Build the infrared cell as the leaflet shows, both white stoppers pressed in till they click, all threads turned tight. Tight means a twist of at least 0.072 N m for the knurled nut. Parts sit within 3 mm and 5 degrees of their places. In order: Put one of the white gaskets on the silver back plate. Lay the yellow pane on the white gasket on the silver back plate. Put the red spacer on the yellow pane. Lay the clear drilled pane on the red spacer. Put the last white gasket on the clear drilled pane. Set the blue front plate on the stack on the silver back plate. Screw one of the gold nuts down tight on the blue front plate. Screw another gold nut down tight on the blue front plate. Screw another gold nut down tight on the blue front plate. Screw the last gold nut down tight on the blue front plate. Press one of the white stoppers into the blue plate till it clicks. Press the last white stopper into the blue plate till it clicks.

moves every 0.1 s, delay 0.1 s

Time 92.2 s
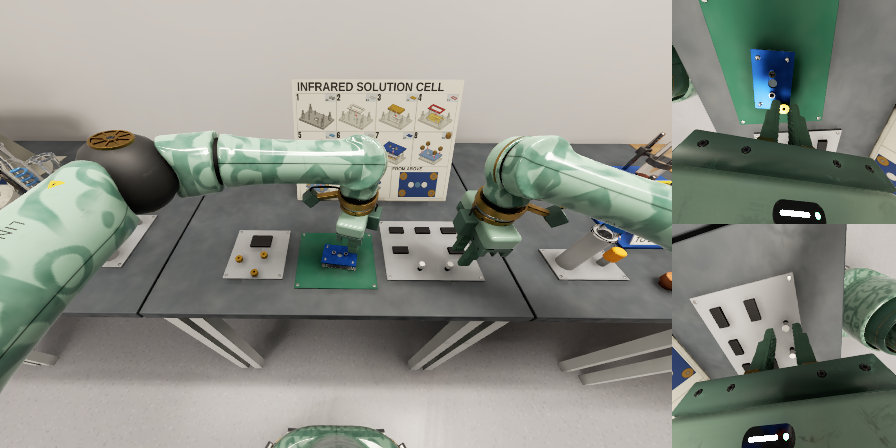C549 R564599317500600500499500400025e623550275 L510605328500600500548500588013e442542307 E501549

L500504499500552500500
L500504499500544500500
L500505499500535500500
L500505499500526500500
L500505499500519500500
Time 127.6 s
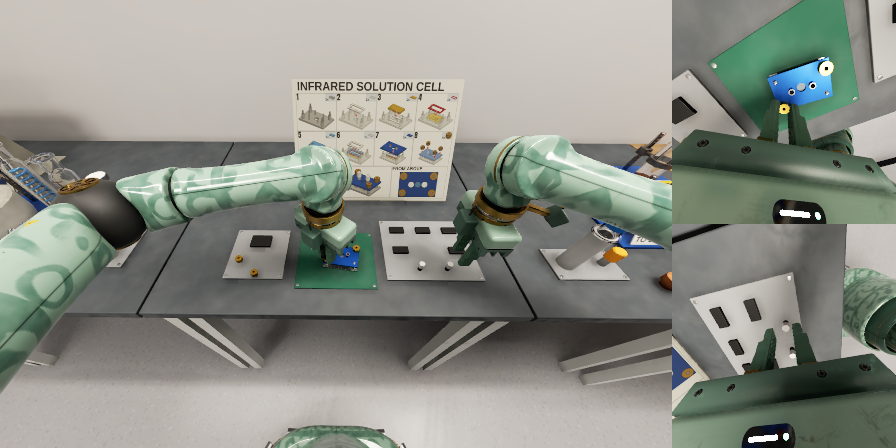C549 R564599317500600500499500400025e623550275 L495605321500600500569500428014e426554304 E501549

L500500499501551500500
L501500500501542500500
L501499500500529500500
L500498499500517500510
L500498499500507500509
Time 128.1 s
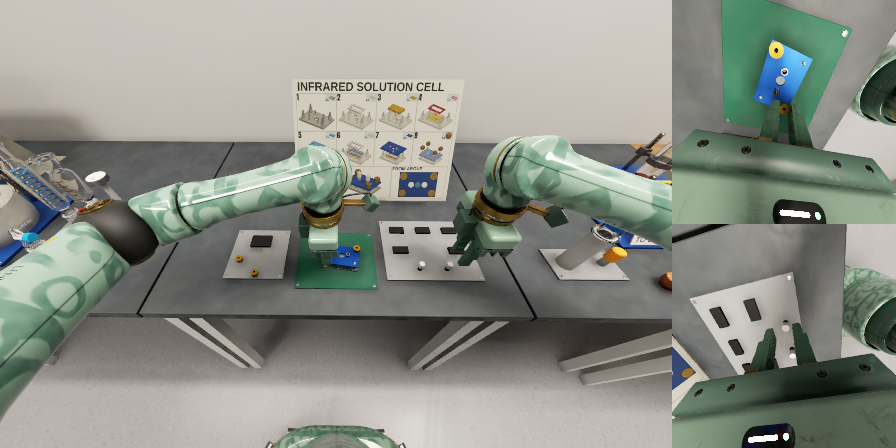C549 R564599317500600500499500400025e623550275 L495605321500600500496500400024e427561302 E501549

hold
L500500500500500500500
hold
hold
hold
L500499499500479500500
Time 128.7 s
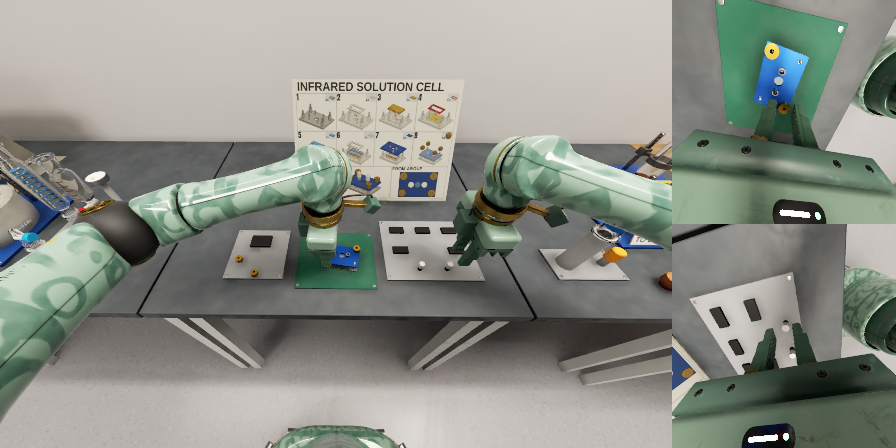C549 R564599317500600500499500400025e623550275 L495605321500600500495500400023e427561302 E501549

L500499500500458500500
L500499500500449500500
L500499500499445500500
L500499500499443500500e499488503
L500499500499443500500
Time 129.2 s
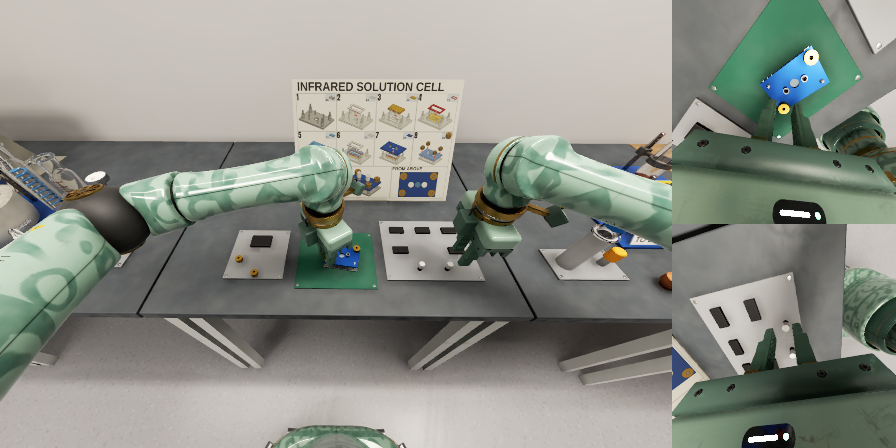C549 R564599317500600500499500400025e623550275 L495605321500600500563500422023e426555303 E501549

L500500500499443500500
L500500500500443500500
L500499499500443500500
L500499499499443500500
L500499500499443500500
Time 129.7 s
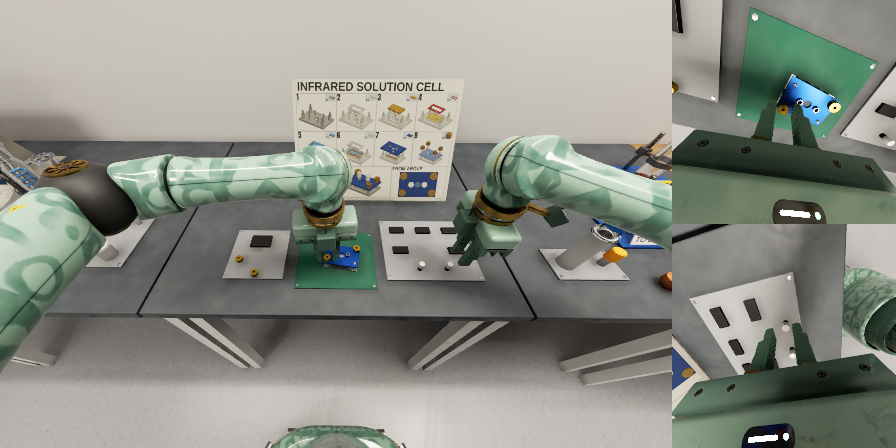C549 R564599317500600500499500400025e623550275 L495605321500600500595500531023e426545305 E501549

L500499500500443500500
L500500499500443500500
L500500499499444500500
L500499499499443499500
L500499500499445499500
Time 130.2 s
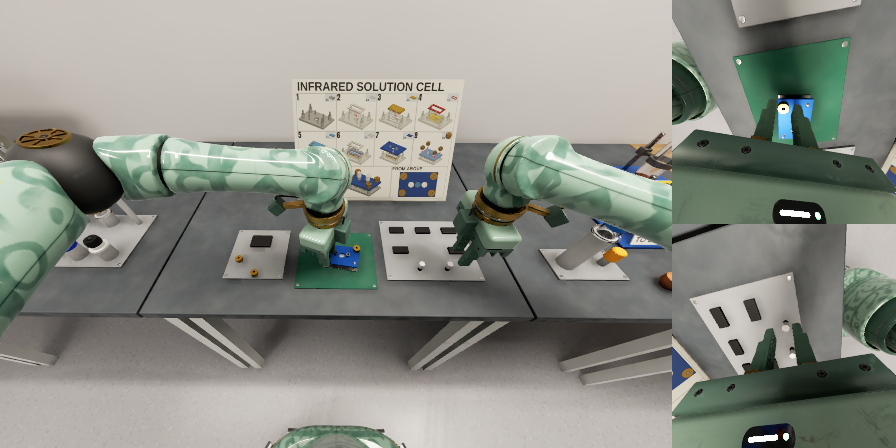C549 R564599317500600500499500400025e623550275 L495605321500600500516500599023e427536306 E501549

L499499500499450500500
L500499499499458500500
L500499499500472500500
L500500500500484500500
L500500500500493500500
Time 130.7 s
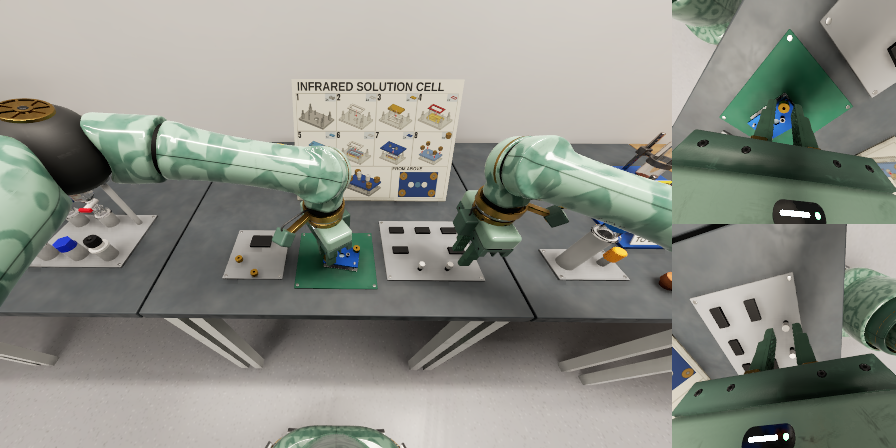C549 R564599317500600500499500400025e623550275 L495605321500600500443500582023e428531306 E501549

hold
hold
hold
L499499499500500500484
hold
hold
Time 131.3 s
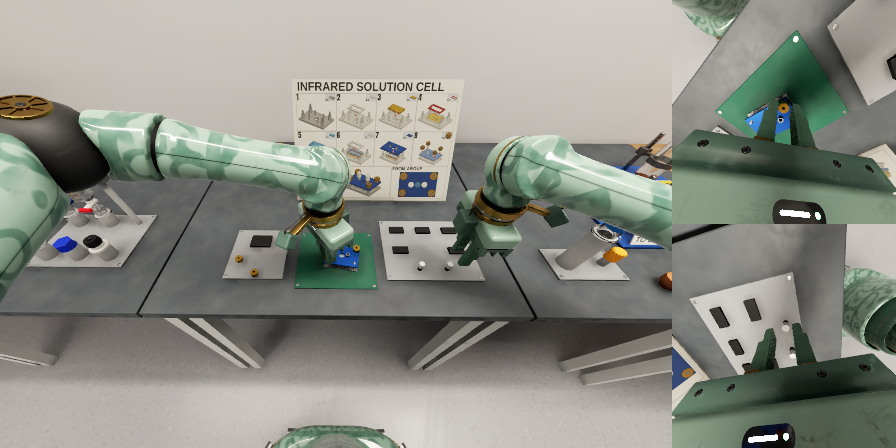C549 R564599317500600500499500400025e623550275 L495605321500600500440500580013e428531306 E501549

L500500499
L500500499500503500500
L500501499500518500500
L500501499500533500500
L500502499500542500500
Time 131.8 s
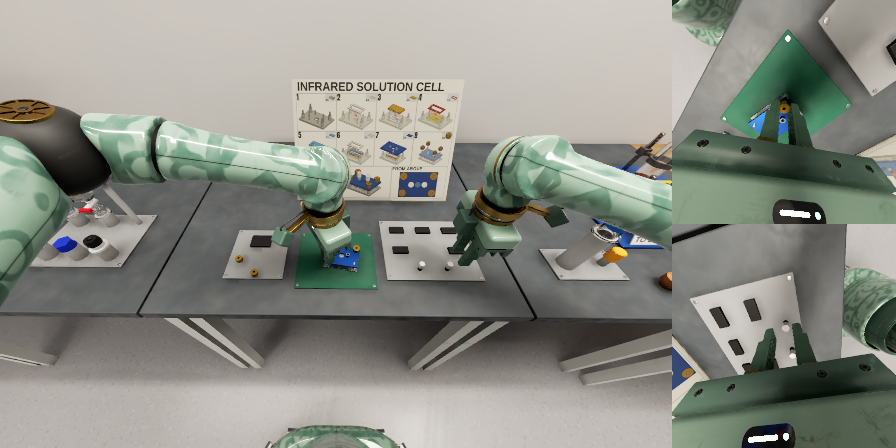C549 R564599317500600500499500400025e623550275 L495605321500600500456500590013e428532306 E501549

L500502499501546500500
L500502499501548500500
L500502500500548500500
L500503500500547500500
L500504500501547500500
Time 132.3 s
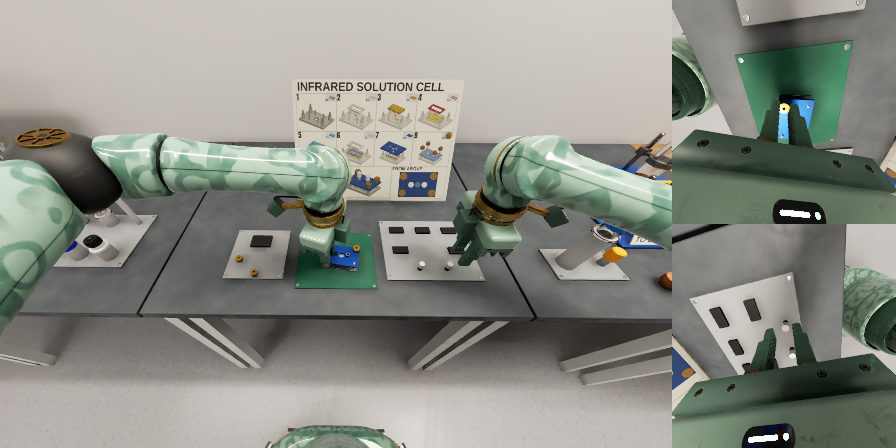C549 R564599317500600500499500400025e623550275 L495605321500600500549500587013e426540306 E501549

L500504500501548500500
L500505500501547500500
L500505500501540499500
L500506500500532499500
L500506500500524500500
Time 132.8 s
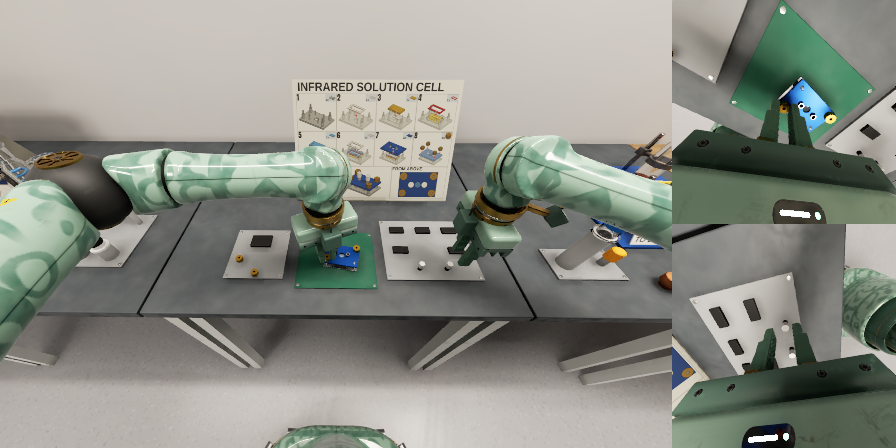C548 R564599317500600500499500400025e624550275 L495605321500600500596500527013e426546305 E501549

L500506500500518500500
L500505500500516500500
L501505500500516500500
L501505500500516500500
L501505500500516499500
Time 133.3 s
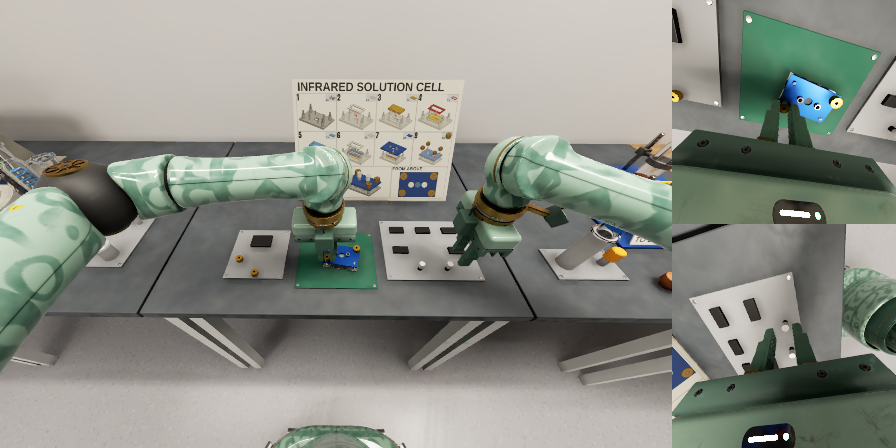C548 R564599317500600500499500400025e624550275 L495605321499600500600501495013e426548305 E501549

L501505500500516499500
L501505500500515499500
L501505500500516500500
L501505500500516500500
L501505500500516499500
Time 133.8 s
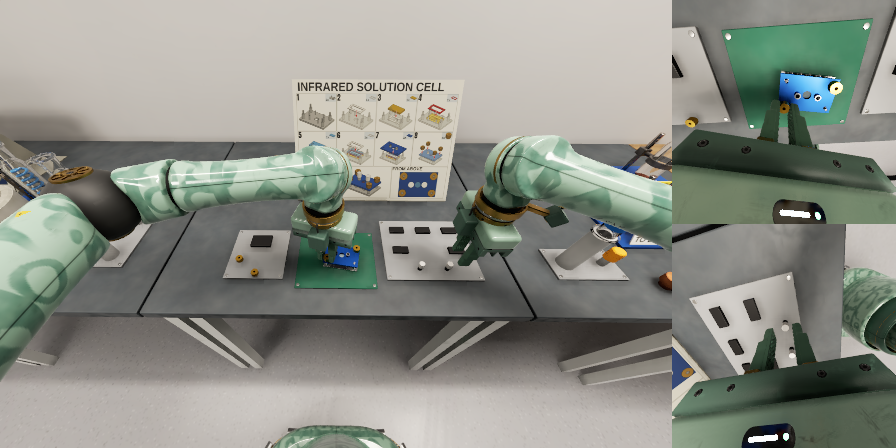C548 R564599317500600500499500400025e624550275 L495605321499600500594501466013e426550305 E501549

L501505500500515499500
L501505500500511500500
L501505500500508500500
L501505500500506499500
L501505500500505499500
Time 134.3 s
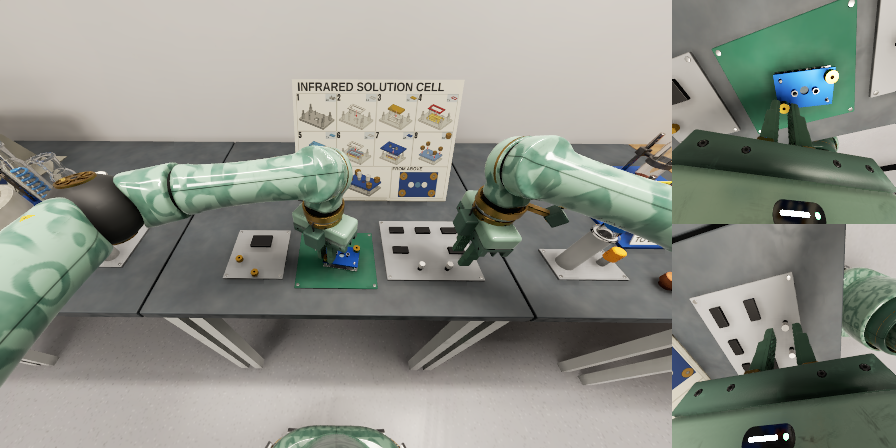C548 R564599317500600500499500400025e624550275 L495605321500600500586500448013e426552304 E501549

L501505500500506500500
L501505500500506500500
L501505500500506500500
L501505500500505499500
L501505500500505499500
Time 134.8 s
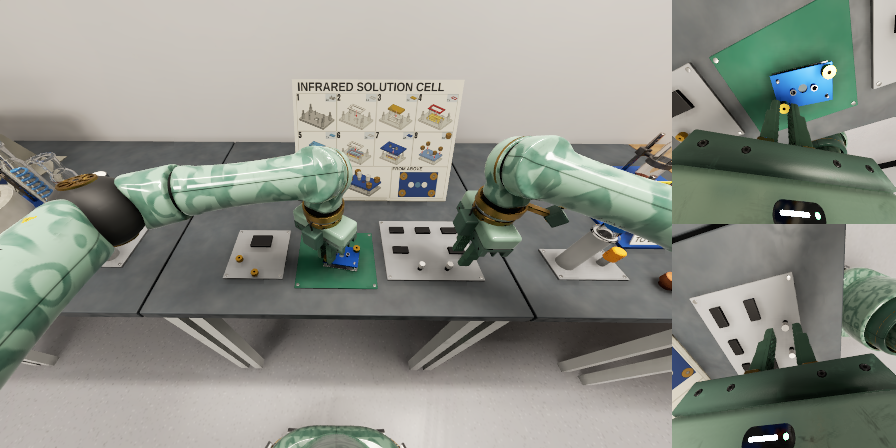C548 R564599317500600500499500400025e624550275 L495605321500600500580500440013e426553304 E501549

L500500500500499500500
hold
hold
hold
hold
L500500500500500500510
